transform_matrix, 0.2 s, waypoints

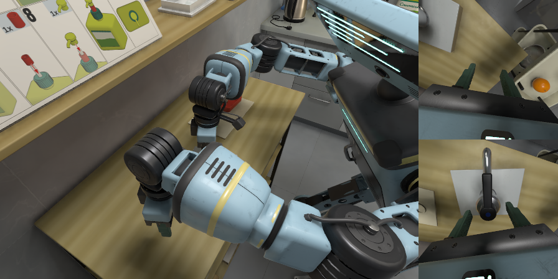R 570 2 147, 0 1 -100, 4 100 1, 75. L 650 236 189, 0 0 -100, 6 100 0, 56. Base. Camera 559 495 698, 1 -70 -71, -100 -2 0
right matrix: -0.999 0.043 0.000 0.570 0.043 0.999 0.005 0.002 0.000 0.005 -1.000 0.147; gripper: 0.075
left matrix: -0.998 0.064 -0.001 0.650 0.064 0.998 -0.002 0.236 0.001 -0.002 -1.000 0.189; gripper: 0.056
base: 0.000 0.000 0.000

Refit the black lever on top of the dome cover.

right matrix: -0.999 0.043 -0.001 0.570 0.043 0.999 0.005 0.002 0.001 0.005 -1.000 0.155
